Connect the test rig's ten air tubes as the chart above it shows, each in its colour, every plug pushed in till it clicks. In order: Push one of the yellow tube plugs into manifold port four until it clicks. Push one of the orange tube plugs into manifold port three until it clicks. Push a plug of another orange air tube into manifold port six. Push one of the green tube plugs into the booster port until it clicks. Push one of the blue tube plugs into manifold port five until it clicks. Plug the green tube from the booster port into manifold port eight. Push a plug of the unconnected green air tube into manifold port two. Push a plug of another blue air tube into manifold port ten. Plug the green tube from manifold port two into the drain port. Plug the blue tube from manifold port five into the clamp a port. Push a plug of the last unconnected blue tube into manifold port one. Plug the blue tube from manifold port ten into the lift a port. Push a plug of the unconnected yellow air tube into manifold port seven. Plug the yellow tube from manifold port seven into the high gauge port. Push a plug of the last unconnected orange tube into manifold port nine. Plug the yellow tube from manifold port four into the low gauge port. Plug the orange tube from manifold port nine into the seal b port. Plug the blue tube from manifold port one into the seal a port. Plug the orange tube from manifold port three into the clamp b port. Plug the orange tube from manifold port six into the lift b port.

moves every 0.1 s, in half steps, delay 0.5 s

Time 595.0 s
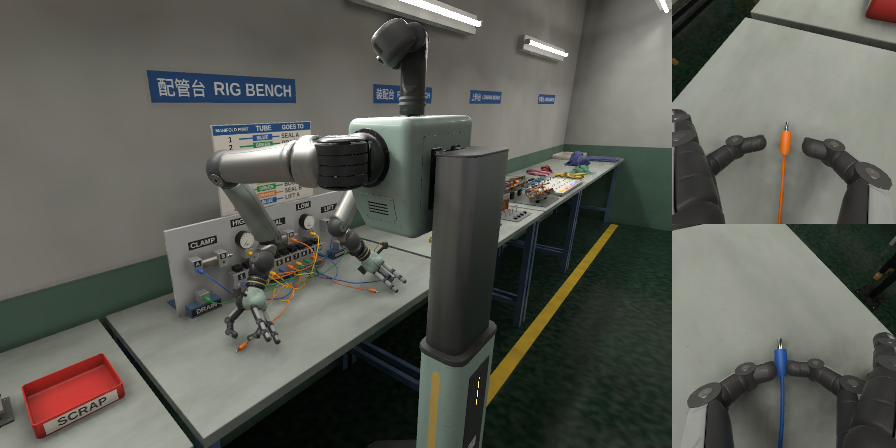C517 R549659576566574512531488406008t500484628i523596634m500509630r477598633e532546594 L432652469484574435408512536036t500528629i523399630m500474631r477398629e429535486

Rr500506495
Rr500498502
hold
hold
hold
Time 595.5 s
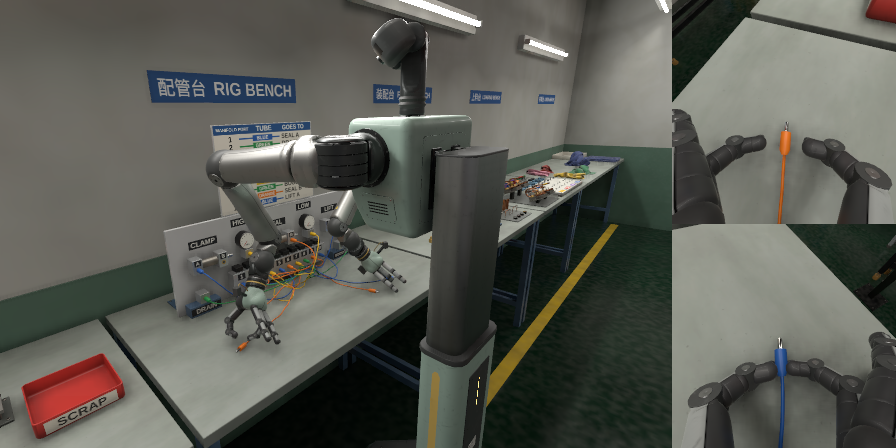C517 R549659576566574512531487406008t500484628i523597633m500510631r477601630e532545594 L432652469484574435408512536036t500528629i523399630m500474631r477398629e429535486

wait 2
R499478497499496502500
R491448496497492503500
R473414491490478509500e494422510
R452394485484462513500e476382495
R432390477483452515500e471376480
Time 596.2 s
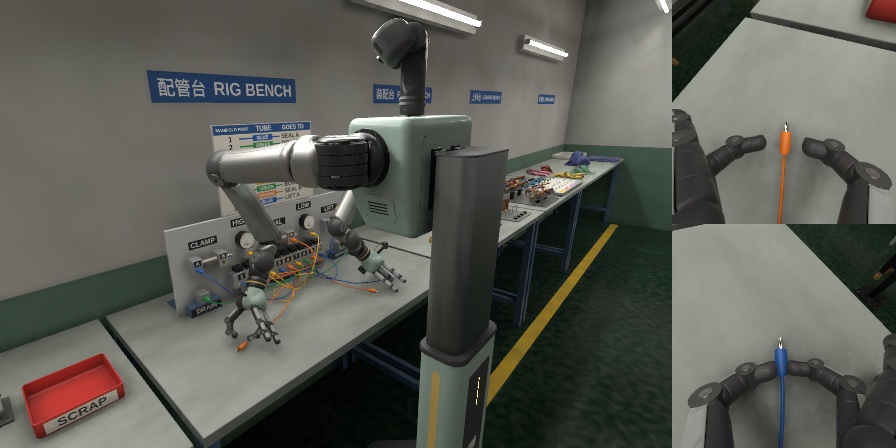C517 R549659576566574513531488406008t500484628i523603628m500510631r477604628e532546594 L432652469484574435408512536036t500528629i523399630m500474631r477398629e429535486

R413394469484444517500e475388471
R404410466485440516500e472406456
R394420464488436514500e462400433
R388436461490434513500e462412424
R383448459495434513500e466436428
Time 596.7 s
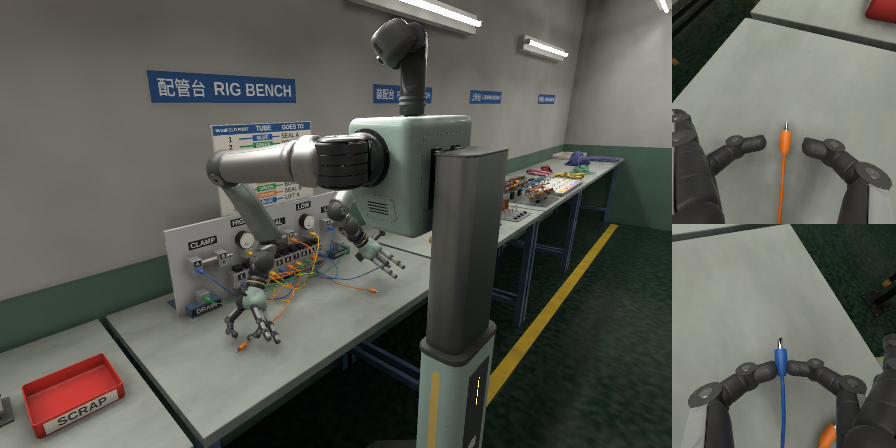C517 R543643575558579518548484413008t500484629i523603628m500509631r477604628e530529595 L432652470484574435408512536036t500528629i523399630m500474631r477398629e429535486

R378460460497432512500e467458431
R381472463502430512500e469470432
R383484468505430509500e469492442
R385494471510430508500e471506449
R386504478514430508500e472526463
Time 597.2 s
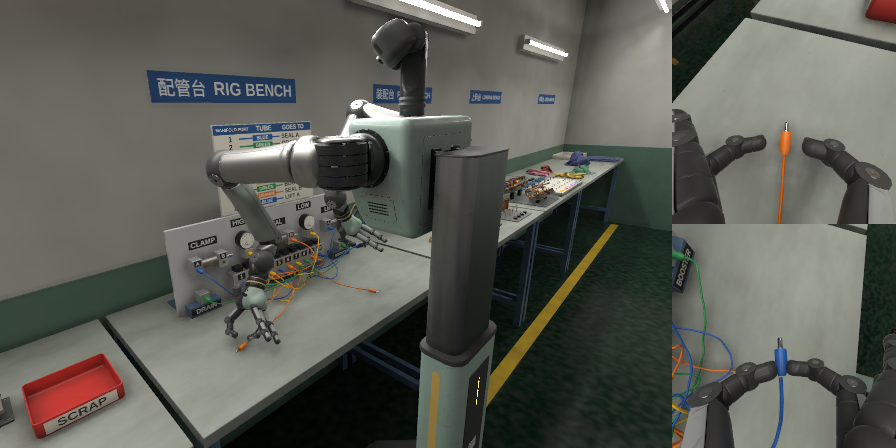C517 R515620566531589534589486456008t500484629i523603628m500509631r477604628e521501581 L432652469484574435408512536036t500528629i523399630m500474631r477398629e429535486

R390512488519432507500e473544476 L503498499
R400520501521438506500e479552494
R411524512521442506500e485564511
R426524524519454506500e496564531
R441522534515468506500e502562538
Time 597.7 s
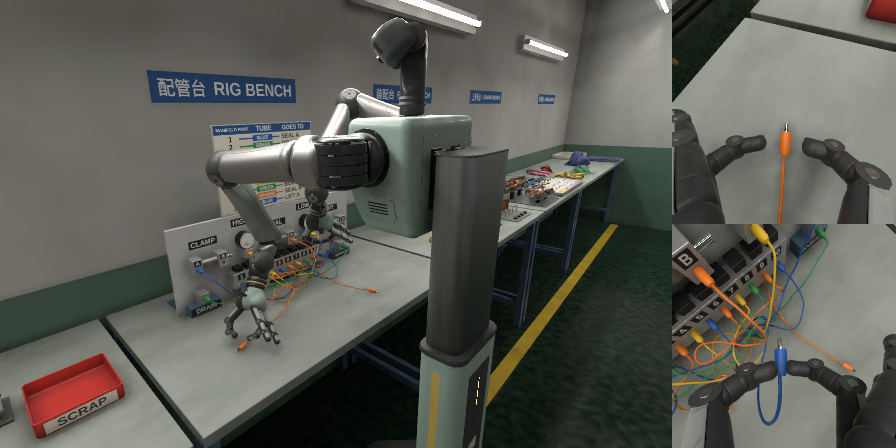C517 R481613557497589546598493519008t500484629i523603628m500509631r477604628e513495563 L432652469484574435408512536036t500528629i523399630m500474631r477398629e429535486

R458516535509484504500e505544530
R474508528e507528525
R490502515e506518517
R500500504499500502500e503504508
Re501502503
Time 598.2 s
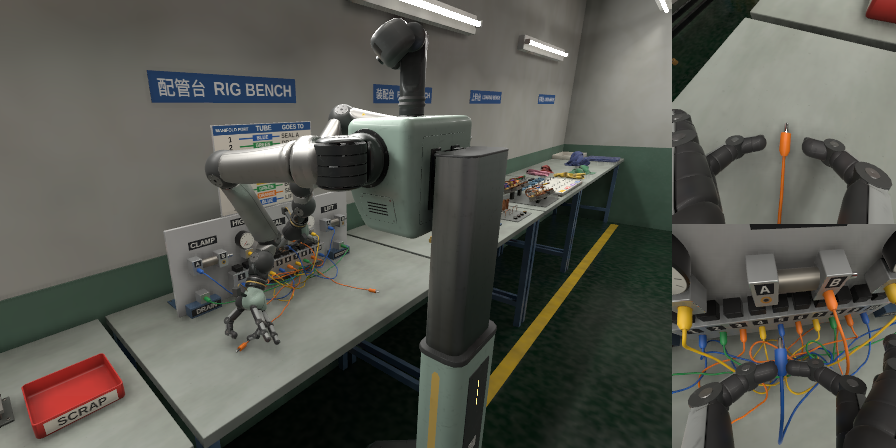C517 R453617558467579551574488566008t500484629i523603628m500509631r477604628e508509562 L432652469484574435408512536036t500528629i523399630m500474631r477398629e429535486

R504498501
hold
hold
hold
hold
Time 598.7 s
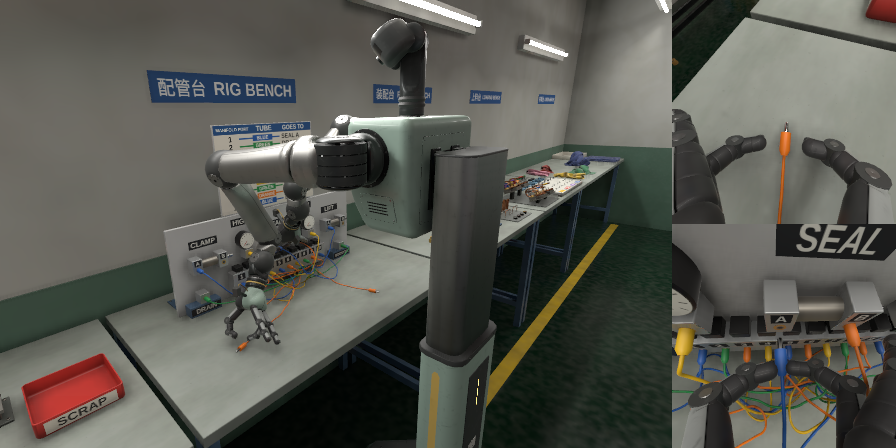C517 R446620564462577552569486571008t500484629i523603628m500509631r477604628e509515567 L432652469484574435408512536036t500528629i523399630m500474631r477398629e429535486

hold
R504498500
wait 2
R500498506 L506502502499502502500t500498500i500499499m500502500
R496498511502500501500 L509508506499504502500t500495500m500505500
R496500511 L509514506500504500500
R495500507 L507516503500504500500t500496500m500505500
R496498505499500502500e503512510 L504516500t500497500m500505500
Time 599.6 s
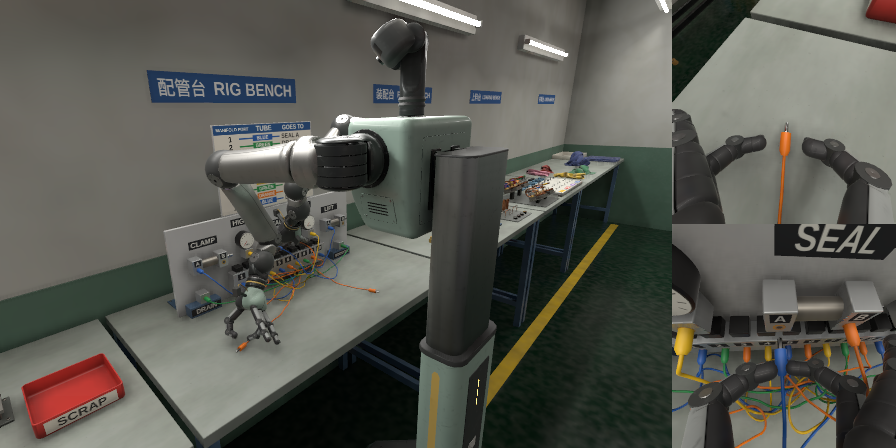C517 R446620564462577552569486571008t500484629i523603628m500509631r477604628e509515567 L432652469484574435408512536036t500528629i523399630m500474631r477398629e429535486

R495498507e504514512 L503516499m500505500
R494498509e505518515 L502512501t500497500m500505500
R492496510e504516512 L502508501t500497500m500505500
R494496510 Lt500496500m500505500
R494496510 L503502499t500496500m500505500
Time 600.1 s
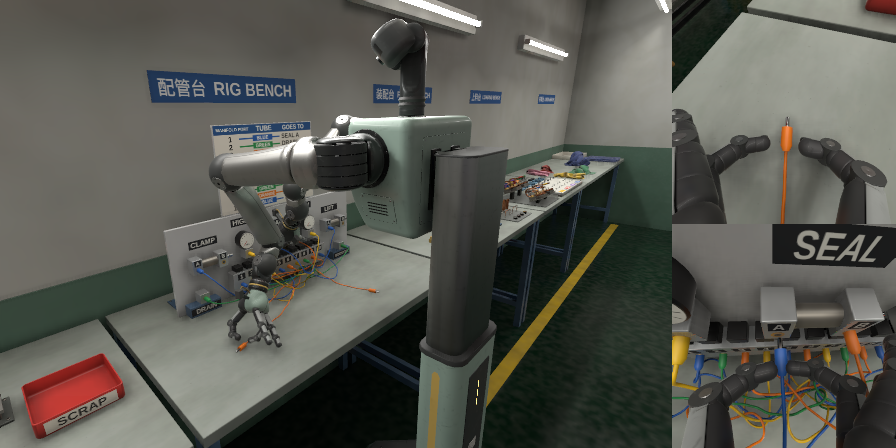C517 R445620566462576552569486571008t500484629i523603628m500509631r477604628e509515568 L433655470482574435409512539027t500524629i523399631m500479631r477398629e431538488

Lt500496500m500505500
R497498507 Lt500496500m500505500
Lt500496500m500506500
Lt500498498m500505497
Rt500513492m500479485r500499501 Lt500492495i500501500m500514490r500504503
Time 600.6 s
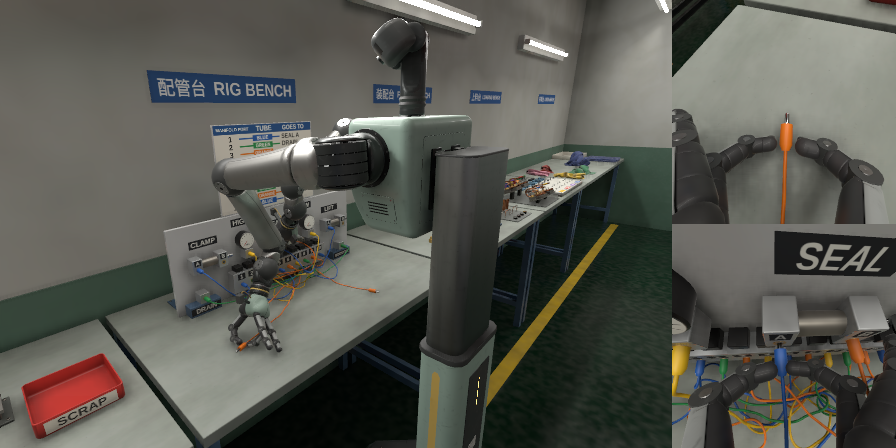C517 R443620568462576552569486571008t500484629i523603628m500509631r477604628e510518571 L433658470482574435409512539017t500520629i523399631m500486631r477398629e432541488

R501496503t500504498m500492496 Lt500486490i500504503m500522482r500506505
R504496500t500499500m500499500r500500499 Lt500488493i500507505m500519486r500506505
Rm500501500r500500499 Lt500488492i500506504m500520485r500506505
R508498497t500499500r500501499 Lt500486491i500503502m500522483r500506505
R520500493t500499500m500502500r500501500 Lt500485490i500501500m500524481r500506505
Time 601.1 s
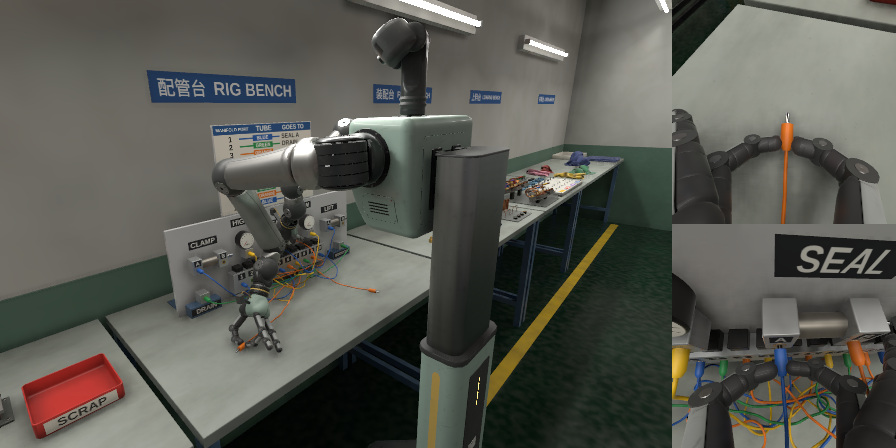C517 R442620568461576552569486571008t500484629i523603628m500509631r477604628e510519571 L433658470482574435409512539008t500517630i523400631m500490632r477398629e432541488

R529504488t500497500m500503500r500499501 Lr500506505
R521504491t500494500m500507500r500499501 Li500498499
R510502497i500500501 Lr500507505
Rt500499500r500503497 L502500501r500508506
R503500499t500502500r500503497
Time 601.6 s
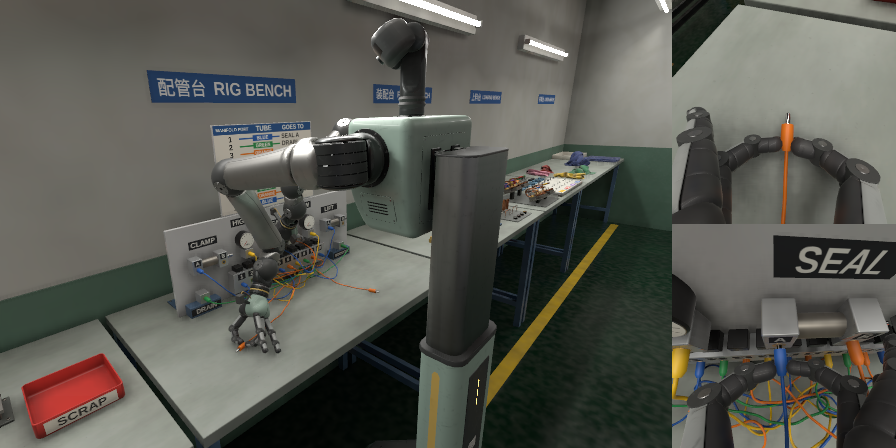C517 R443619568461576552569486571010t500483629i523603628m500510631r477603628e510518571 L433659470482574435409512539008t500516629i523412641m500491631r477401632e432541488

Rt500503500m500500499
hold
Rt500503500m500498499r500502498
Rt500505500m500495500
hold
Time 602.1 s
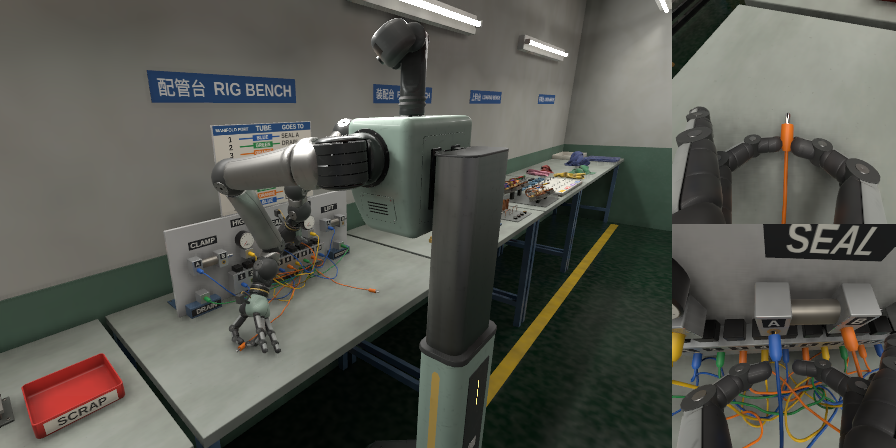C517 R446620566461576552569486571021t500478629i523604628m500517631r477601631e510519571 L433659470483574435409513539007t500516629i523412641m500491631r477402634e432541488

Rt500504500m500495500
Rt500499500m500495500
Rm500495500
Rm500495500
Rm500495500
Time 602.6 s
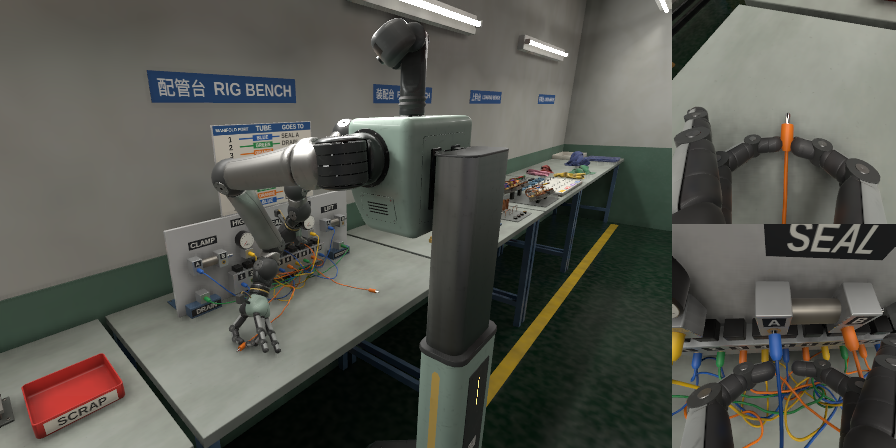C517 R446621566461576552569486571014t500483629i523603629m500514630r477600631e510519571 L433659470483574435409513539007t500516629i523411640m500491631r477403634e432541488

Rt500499500m500495500
Rm500495500
Rm500495500
Rt500504499m500497498r500502498
Rt500511495i500497502m500489492r500500499
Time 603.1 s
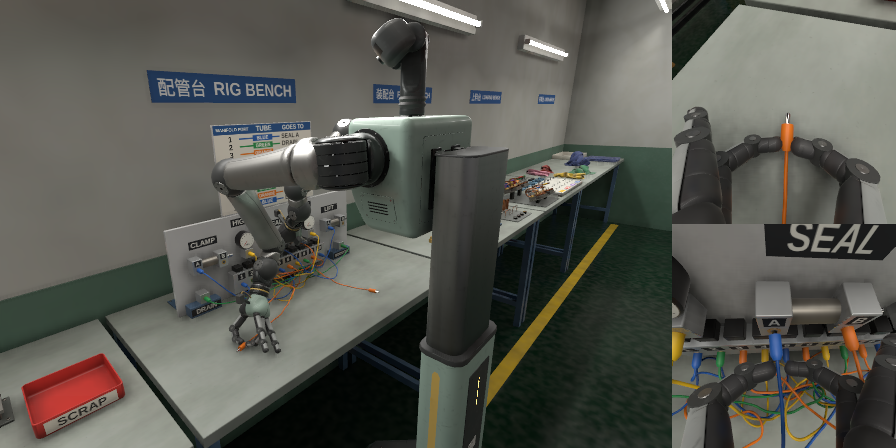C517 R446621566461576552569486571007t500483629i523603629m500507631r477600632e510519571 L433659470483574435409513539007t500516629i523411640m500491631r477403634e432541488

R499500502t500517491i500495505m500481484r500497502
R496502505i500493505m500482485r500495504
R494500510t500515491i500494505m500481485r500495504
R490498513t500516490i500494505m500479483r500496503
R489498517t500518489i500493505m500477481r500497502
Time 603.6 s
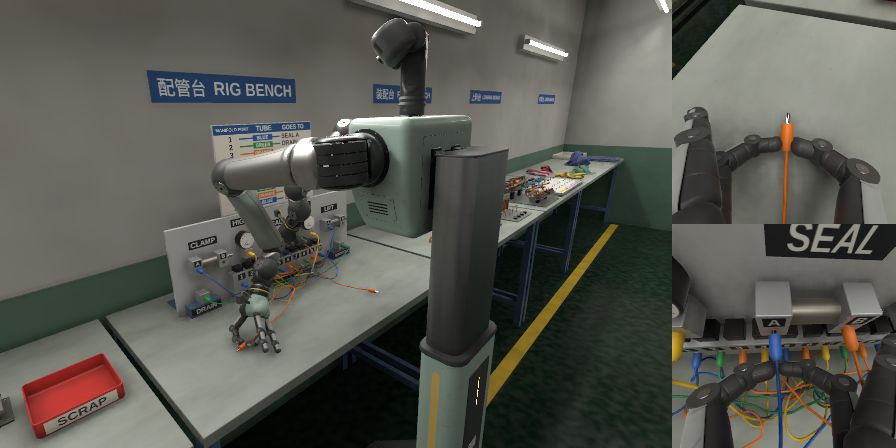C517 R446621566461576552569486571002t500483629i523603629m500502630r477600632e510519571 L433659470483574435409513539007t500516629i523411640m500491631r477403634e432541488

R485496520r500497502
R485496522i500494504
R487496523i500493504r500497502
Ri500493504
Ri500495503r500497502
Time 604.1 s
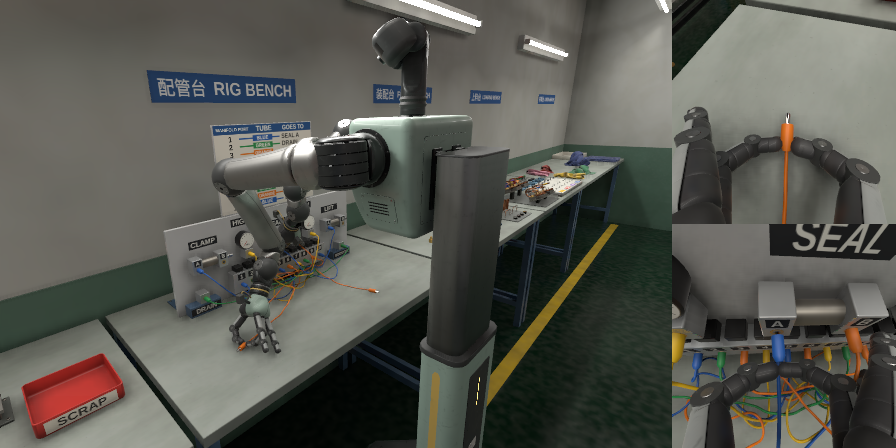C517 R445621566462576552569486571000t500486628i523594636m500501629r477592638e510519571 L433658470483574435409513539007t500516629i523411640m500491631r477403634e432541488

Ri500496502
Ri500497501
Ri500498501 Li500494496m500525480r500495495
Ri500498501 Lr500490491
Ri500497501 Li500494495r500488489
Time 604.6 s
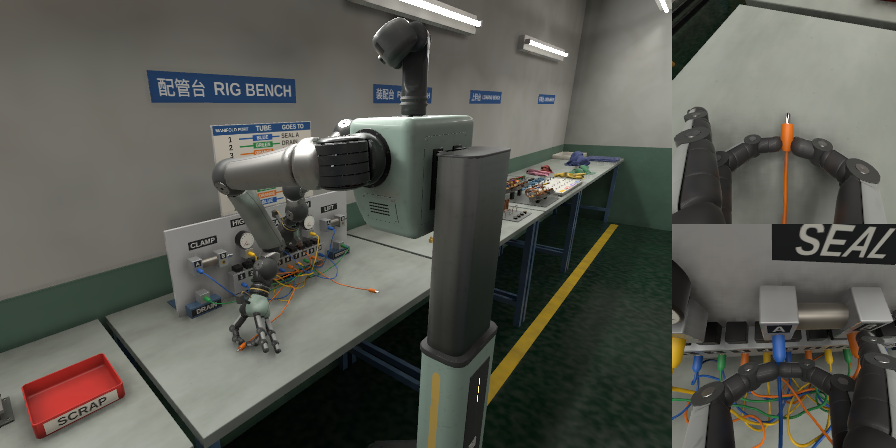C517 R444621567462577551568486572000t500487628i523584642m500501629r477590639e510520571 L433658470483574435409513539007t500516629i523411640m500491631r477403634e432541488

Ri500498501r500498501 Li500494495r500494494
R489494522i500498500 Li500494495r500499500
Ri500499500r500498501 Lr500503504
Rr500496502 Lr500502502
Rr500495503
hold
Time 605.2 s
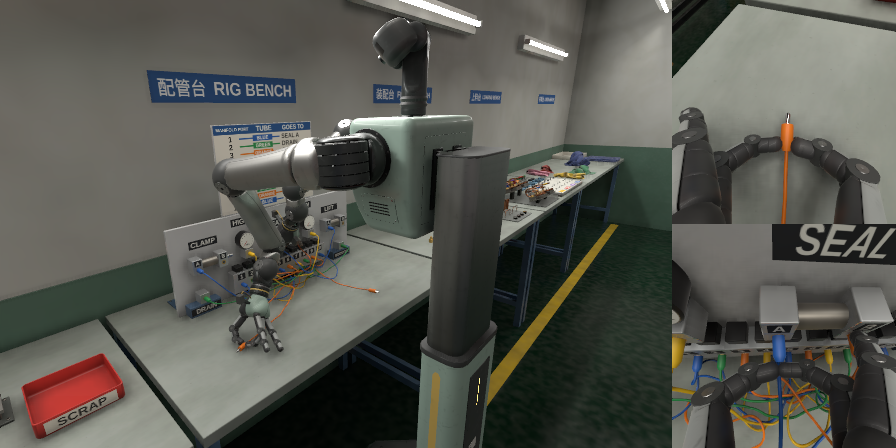C517 R444621567462577551568486572000t500487628i523579645m500501629r477589640e510520571 L433659470482574435409512539007t500516629i523407638m500491631r477394625e432541488

Rr500495503
Rr500496502
Rr500497501
hold
Rr500496502
Rr500494503
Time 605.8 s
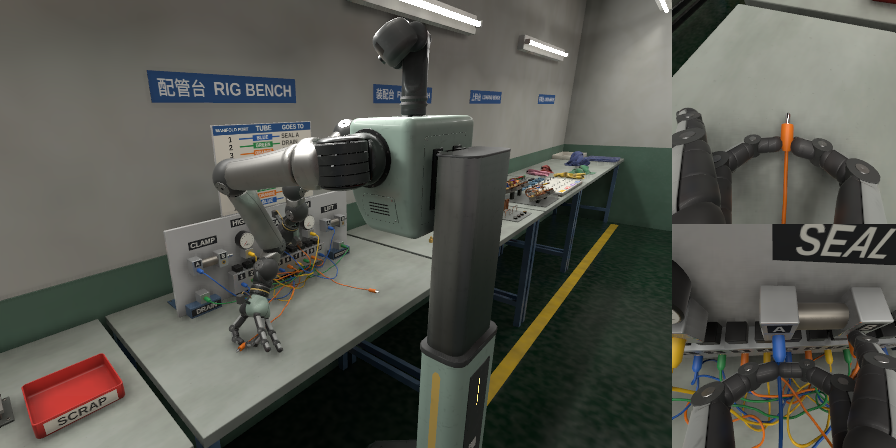C517 R444621567462577551568486572000t500487628i523578645m500501629r477586641e510520571 L433659470482574435409512539007t500516629i523405636m500491631r477397629e432541488

hold
L499500504
Rr500495502
L501500503
hold
Rr500496502
Le496510490
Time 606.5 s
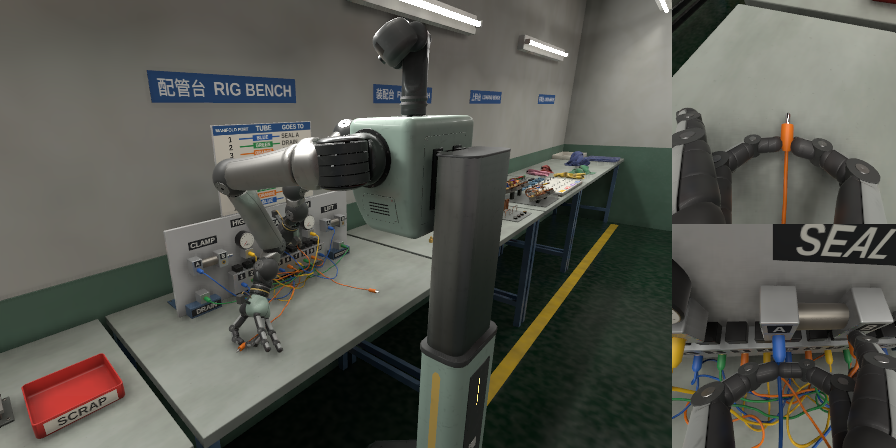C517 R444621567462577551568486572000t500487628i523578645m500501628r477583643e510520571 L433659470482574435409512539007t500516629i523405636m500491631r477397629e432541488

Le491518479
Le490520477
R491494518t500516489i500501500m500479483r500497501 L501494503
R497496512t500508495i500505498m500491492r500505497 L500474504501502498500
R502494505t500495500i500517491m500512500r500516490 L497444507501510496500
R504494501t500486501i500515492m500524502 L496412516507524492500
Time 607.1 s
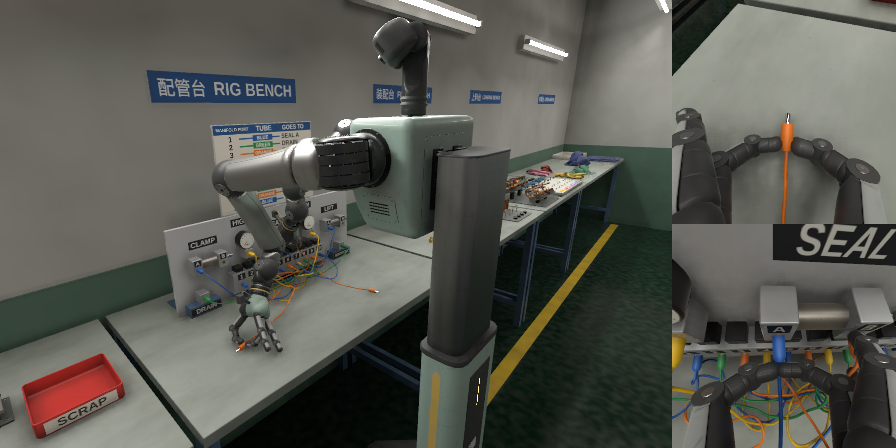C517 R444621567461577551568486572000t500487628i523578645m500501628r477581643e510520571 L433659470482574435409512539007t500516629i523405636m500491631r477397629e431542488

R510488496t500484501i500515490m500527502r500515490 L497392525512538486500
R523476481496506500500t500486501m500521502r500509493 L499386534514550482500
R533468472488514502500t500493501m500509501r500506495 L498388542515558484500e496392468
R539470473477530504500t500498500i500504497m500501500e508472507 L496404548513562488500e501404470
R541478478465546505500e510464508 L494424552511562489500e505424472
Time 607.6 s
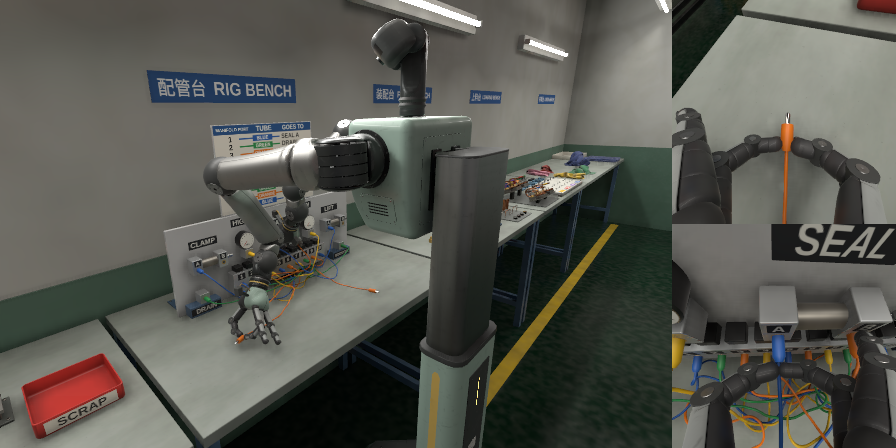C517 R444621567461576552569486571002t500485628i523588640m500505628r477590638e510520571 L432651472480575437411513544007t500516629i523405636m500491631r477397629e428539483

R542486482462554504500t500501500e513466512 L493440555509562493500
R545492484462558502500i500504497m500499500e514468512 L490450556509564495500
R547498485466558499500i500504496e515482517 L490464556509566499500
R548500487468560498500i500504496e518502529 L489476554507564503500
R552504489469562496500e517500526 L488488556506566507500e492506473
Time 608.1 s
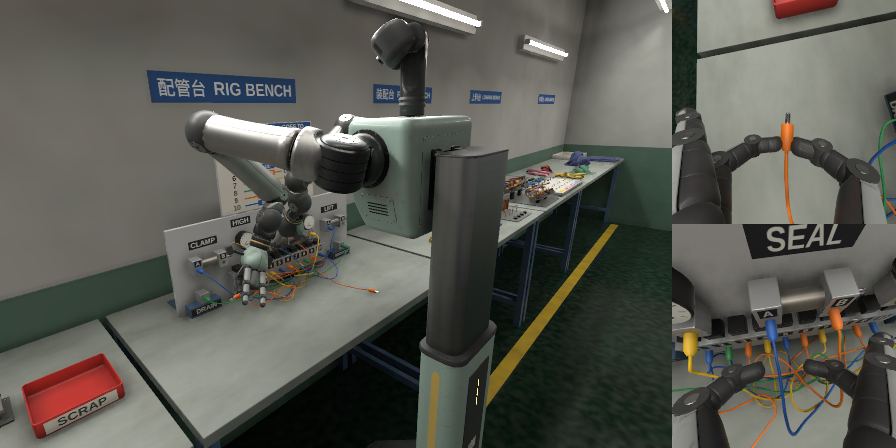C517 R451615562467581548580496560038t500471629i523596635m500527630r477602629e511515572 L430623483465586463447515584007t500516629i523405635m500491631r477397629e425511473

R556510490473562493500e518500525 L485498559506564511500e485520468
R555510492476562490500e515498521 L479508558505564515500e478542459
R559514493478564489500e516506524 L474516559504562517500e469570438
R561516494482564486500e520520532 L469522556503556519500e470584423
R563518493485564483500 L464524552503548519500e478582422
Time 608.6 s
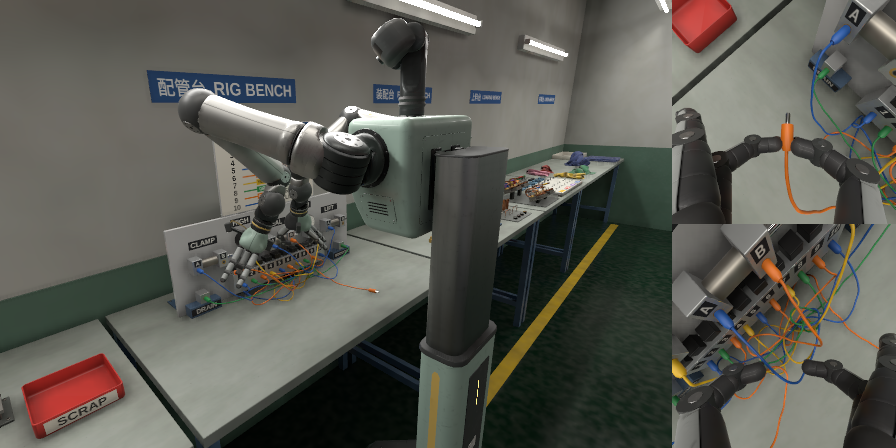C517 R463615557488594531599510508036t500472629i523601630m500526630r477602629e516509577 L426613499454588495505508599007t500516629i523405635m500491631r477397629e426499466

R564520496486564481500e521532532 L461522549504536517500e485574429
R568524497489562480500e521522528 L461516543504524512500e493560443
R572526499492562477500e521526528 L468508532501512507500e498542467
R574528498495562474500e524540531 L478502521e498522488
R576532498496562473500e527548530
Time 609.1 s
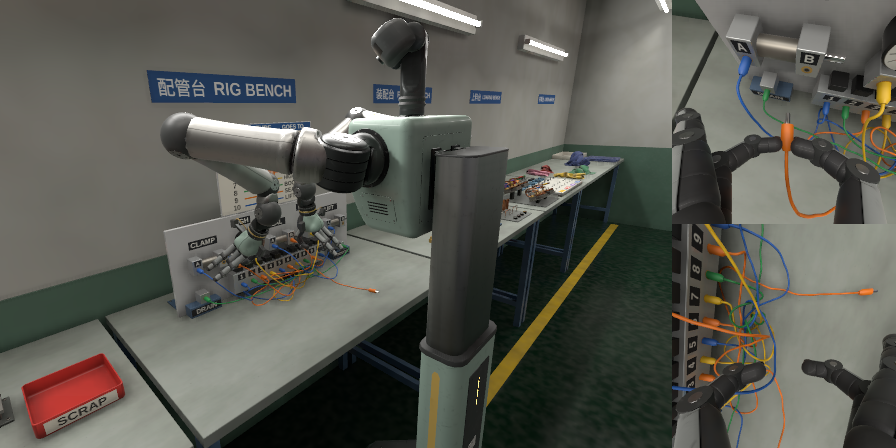C517 R479619554510599511586497449036t500472629i523603629m500526630r477602629e521510584 L419617516448581526557511581007t500516629i523405635m500491631r477397629e420512453

R578536499499562470500e527554528 L501500503
R578538499502560468500
R580542500503558465500
R580548500504556463500e520550515
R579556502507552462500e515544506
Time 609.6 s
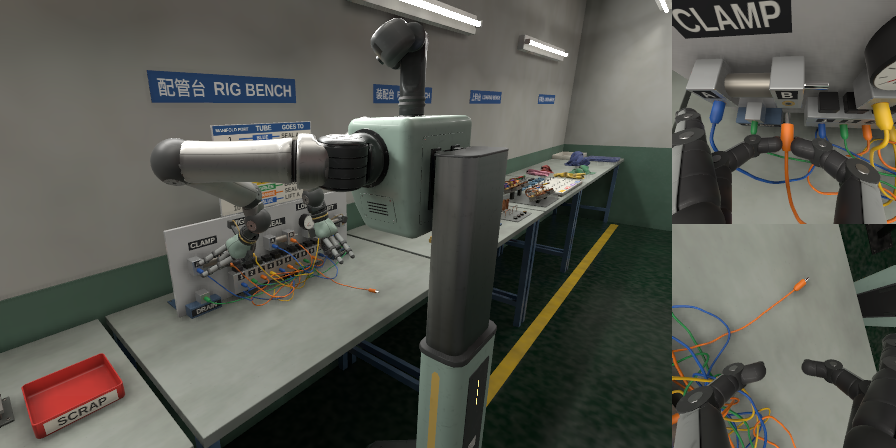C517 R497626553531595491541478411036t500472629i523603629m500526630r477602629e527518592 L410620525446577535568515572007t500516629i523405635m500491631r477397629e418524443

R570560502509548463500e513554501
R560562501509538467500
R539556500505520483500
R520542499502506494500
R509520499
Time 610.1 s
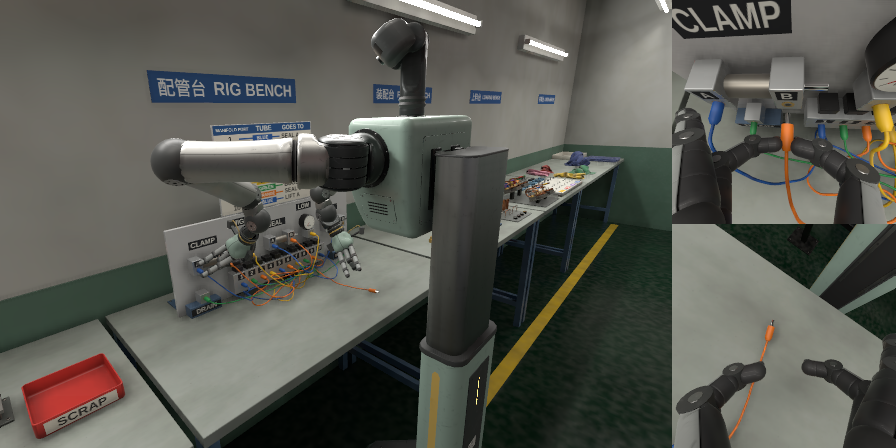C517 R519638552549582471480477405036t500472629i523603629m500526630r477602629e536533599 L410620525446576535568514572007t500516629i523405635m500491631r477397629e418525442

hold
hold
hold
R502500501
hold
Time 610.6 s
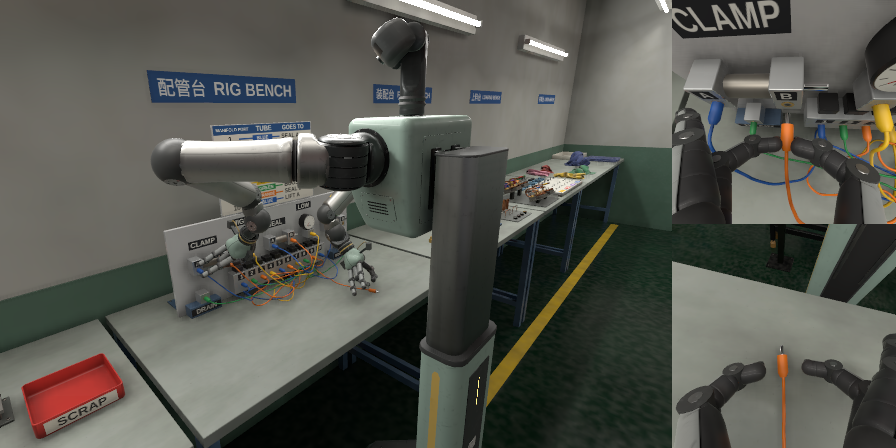C517 R530652552556573462455488411036t500472629i523603629m500526630r477602629e538546599 L410620525446577535568514572007t500516629i523405635m500491631r477397629e418525442

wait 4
R501498498 L505496498
hold
hold
L503498499
hold
R503502499t500502500m500498500 L502498501
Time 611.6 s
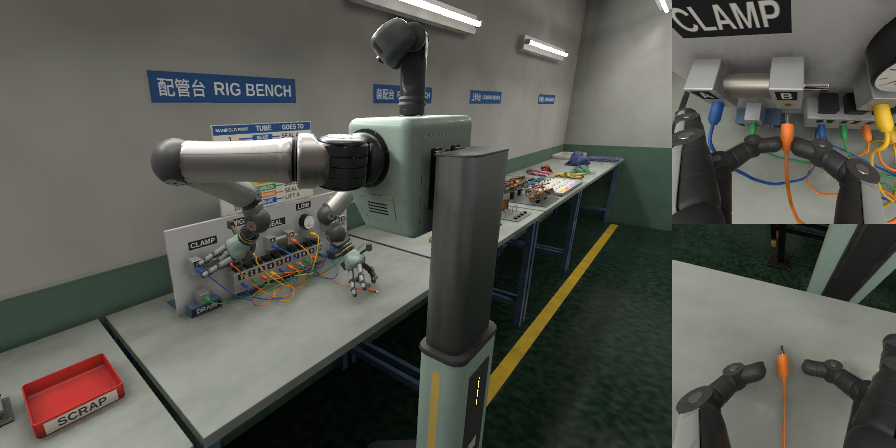C517 R530653552556574462456488411036t500472629i523603629m500526630r477602629e538546598 L410620525446577535568514572007t500516629i523404635m500491631r477397629e418525442

R501506498t500505500m500495500 L497500503502502501500
R499510497 L491500505502504501500
R498514495t500504500m500495500 L491498505
R500516496t500503500m500495501 L495496507
R503518499t500503500 L495498507
R504516501499500502500t500503500m500495500 L494498509
R502512501t500503500m500495500 L494498509
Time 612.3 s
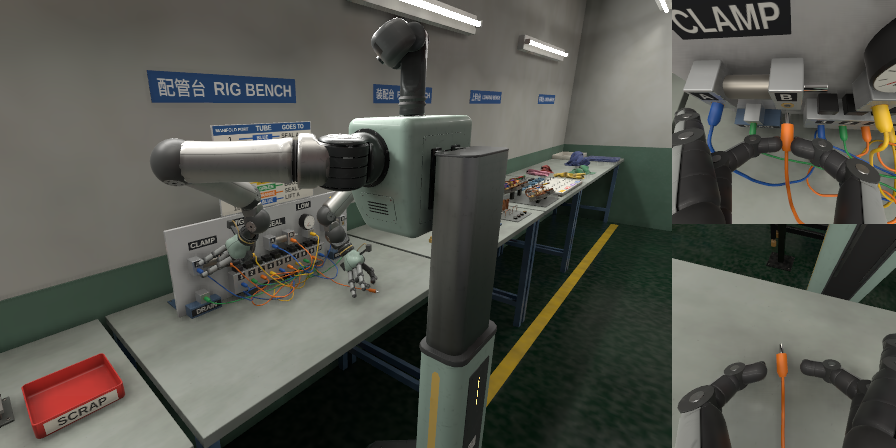C517 R529654552556574462456488411032t500474629i523603629m500523630r477602629e537547598 L409620525446576536568514572007t500516629i523404635m500491631r477397629e418525442

R503508499t500504500m500494500 L493496508
R503506499t500504500m500495500 L492496510
Rt500504500m500495500 L490496509
Rt500504500m500495500 L493498506i500494495r500501501
Rt500504500m500495500
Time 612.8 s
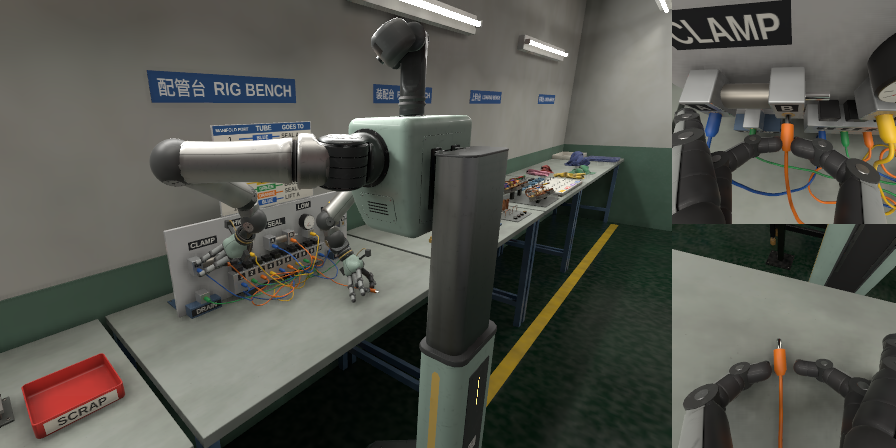C517 R529658552556574462456488411021t500478629i523603629m500517631r477602629e536550596 L407620527447576537569514571007t500516629i523404635m500491631r477397629e418525441

Rt500500499i500500501m500497498 Li500494495
Rt500506496i500497503m500488491r500496503 Li500495495
Rt500512492i500494505m500479483r500494505 L497496503t500490494i500497498m500518488
Rt500515490i500492507m500476481r500494505 L499496502t500498499i500501501m500505498
Ri500492506r500494505 L503496499t500501500i500502502m500500501
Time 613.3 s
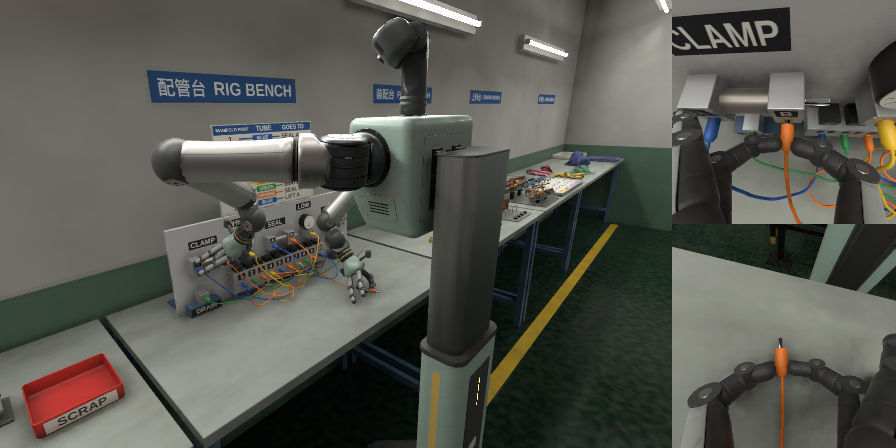C517 R529659552556574462456488411010t500483629i523603629m500510631r477602629e536551596 L406620528447576537569514571007t500516629i523402633m500491631r477397629e418525442

Rt500517490i500495504m500475481r500494505 L505496498m500499500
Ri500496503r500494505 L507498494t500501500
Ri500496503r500494505 L512500487t500501500m500499499
Ri500497502r500494505 L513502484t500504499m500496499
L509504489t500504500i500499499m500493500
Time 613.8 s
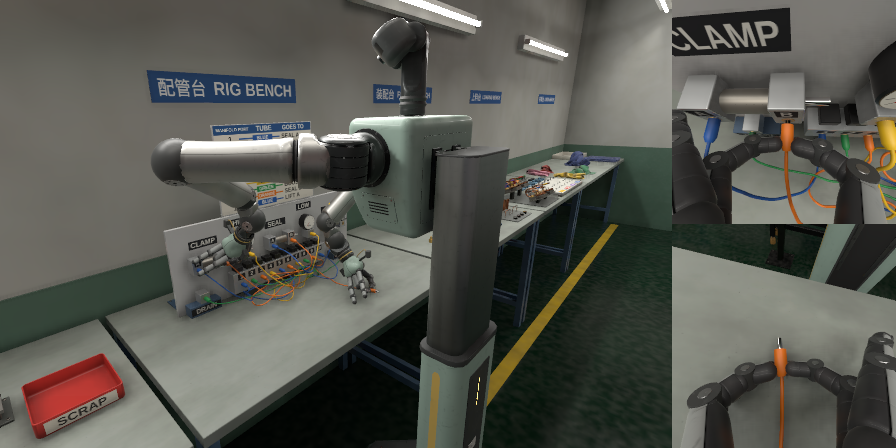C517 R529659551556574462456488411008t500484628i523595636m500509630r477599632e536551596 L406620528447576537569514571008t500516629i523398630m500491631r477398630e418525442

Lt500502500i500498498
Rm500474480r500492506 Lt500499500
hold
Li500497497
Lt500499501
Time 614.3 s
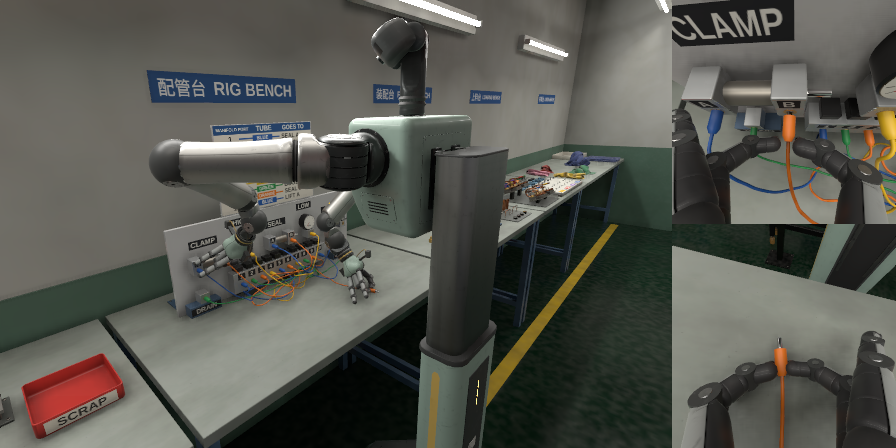C517 R528659551555574462456487411008t500484628i523589640m500509630r477598633e536551596 L408620526447576537569514571013t500519628i523400632m500488630r477398630e418525440

Lt500497501m500503500
Lt500495501m500505500
Lt500495500m500505500
Lt500501500m500505500
Lm500506500
hold
Lm500506500
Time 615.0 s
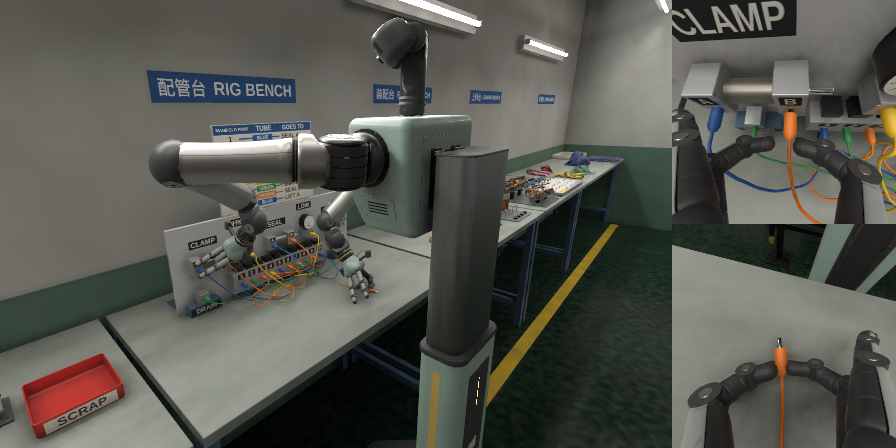C517 R528659551555574461456487411008t500484629i523587642m500509631r477597635e536551596 L408621526447576537569514571016t500518629i523401632m500484631r477398630e418525440

Lt500498499i500497497m500502499
Lt500492497i500499499m500508495r500501501
Lt500497500i500497497m500502500r500500499
Lt500496498i500497497m500506497
Lt500490494i500499499m500515490r500502502
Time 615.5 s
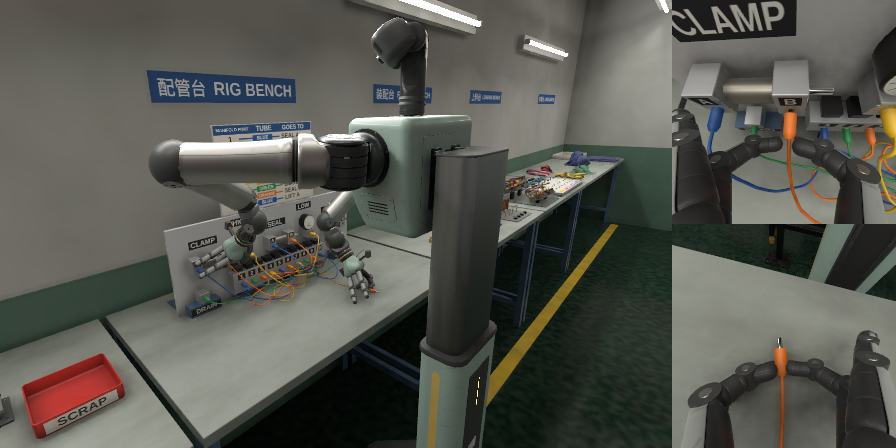C517 R528659551555574461456486411008t500484629i523587642m500509631r477596635e536551596 L408621526447576537569514571008t500518629i523401632m500492631r477398630e418525440

Lt500484489i500502502m500523481r500504503
Lt500483488i500505504m500524480r500506504
L499498502t500483489i500505504m500522482r500507505
L497502503499500502500t500483490i500506504m500521484r500507505
L496502505r500507504
